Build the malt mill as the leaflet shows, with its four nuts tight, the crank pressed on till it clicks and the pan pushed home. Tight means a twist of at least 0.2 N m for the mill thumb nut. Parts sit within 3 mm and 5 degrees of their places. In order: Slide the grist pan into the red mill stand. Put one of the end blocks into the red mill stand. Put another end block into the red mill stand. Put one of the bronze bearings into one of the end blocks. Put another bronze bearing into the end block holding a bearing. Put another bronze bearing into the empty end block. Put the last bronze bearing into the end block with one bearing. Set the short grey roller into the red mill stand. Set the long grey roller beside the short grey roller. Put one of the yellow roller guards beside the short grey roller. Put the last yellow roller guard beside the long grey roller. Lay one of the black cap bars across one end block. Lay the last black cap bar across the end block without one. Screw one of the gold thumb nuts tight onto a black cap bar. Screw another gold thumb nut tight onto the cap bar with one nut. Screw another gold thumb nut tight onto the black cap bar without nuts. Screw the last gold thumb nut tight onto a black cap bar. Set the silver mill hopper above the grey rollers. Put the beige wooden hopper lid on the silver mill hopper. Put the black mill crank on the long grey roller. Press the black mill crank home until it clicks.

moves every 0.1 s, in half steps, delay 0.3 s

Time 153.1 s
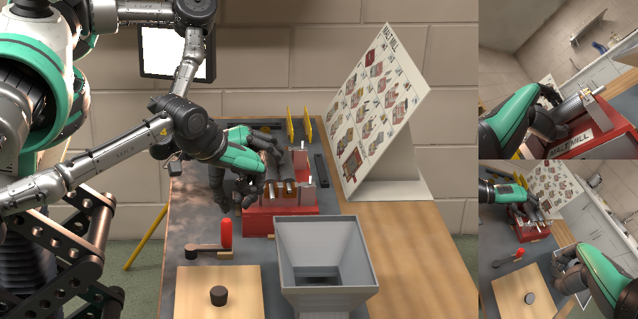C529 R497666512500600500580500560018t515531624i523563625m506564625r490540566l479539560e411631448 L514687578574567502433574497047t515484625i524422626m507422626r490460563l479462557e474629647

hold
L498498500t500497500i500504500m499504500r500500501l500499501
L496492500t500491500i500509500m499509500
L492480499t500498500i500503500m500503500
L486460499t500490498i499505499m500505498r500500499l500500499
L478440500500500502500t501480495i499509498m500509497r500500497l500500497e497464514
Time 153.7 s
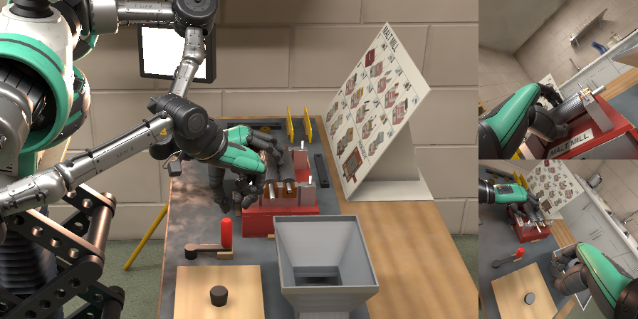C529 R497666512500600500580500560018t515531624i523563625m506564625r490540566l479539560e411631448 L514687578574567502433574497043t515482625i524425626m506424626r490460566l479461559e474629647

L481430517499500508500t501480495m500509497l501500497e490448535
L487432539499500516500t501485496i499508498m500508498r500500497e474446564
L503454570498500526500t499510503i500498501m500498502r500500503l500500503e453446599
L518476595498500532500t499507503i500499501m500499502r500500503l500500503e430454621
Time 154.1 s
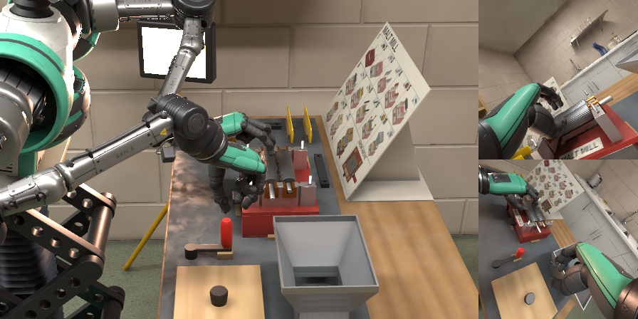C529 R497666512500600500580500560018t515531624i523563625m506564625r490540566l479539560e411631448 L510678579573568502432573497017t516466622i523434624m506434624r490460564l478461558e474625649

L525498608498500534500t500496499i500504499m500504499r500499500l500499500e413470624
L527504610498500530500t500505502i501499501m500499501r500500501l500500501e404482614
L526514612498500528500r500500501e401492597
L527518610498500526500
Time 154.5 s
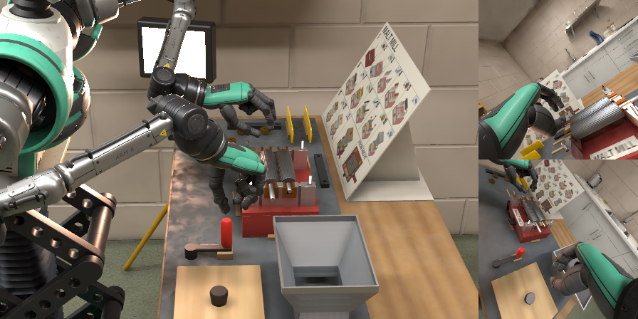C529 R497666512500600500580500560018t515531624i523563625m506564625r490540566l479539560e411631448 L512671594559580502420559497015t515467623i523436625m506436624r490460565l479461559e466614668

L527520610498500524500e405522570
L527522610498500524500
L526524612498500524500
L529526610498500522500e438522530
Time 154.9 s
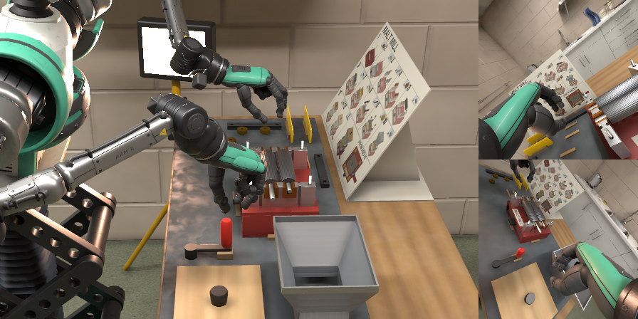C529 R497666512500600500580500560018t515531624i523563625m506564625r490540566l479539560e411631448 L518674616542591501410542497021t515471625i524435626m506435625r490460566l479461560e447612689

L527530608498498524500
L527532608498498526500
L529530608498500528500
L527536604498500528500
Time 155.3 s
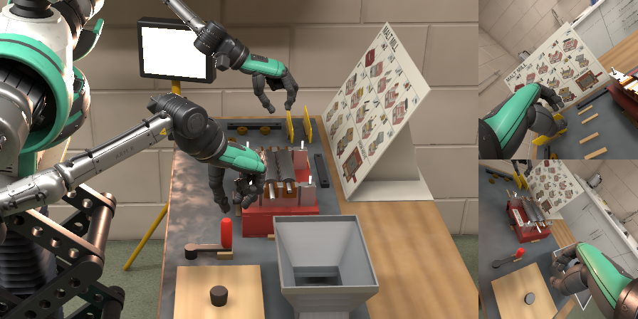C529 R497666512500600500580500560018t515531624i523563625m506564625r490540566l479539560e411631448 L523680639527596501404527497021t515472625i524435626m506435625r490460566l479461560e432617698

L524540590498500524500
L517542571501500518500
L511532543501500510500
L505520518502500504500
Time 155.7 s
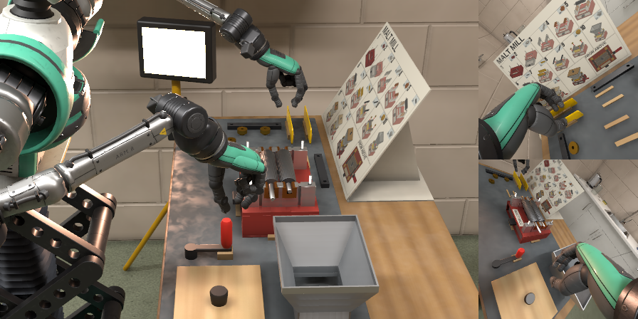C529 R497666513500600500580500560018t515531624i523563625m506564625r490540566l479539560e411631448 L529687661507600500400507496021t515472625i524435626m506435625r490460566l479461560e428618700

L500510504
L498504500500500500500
hold
hold
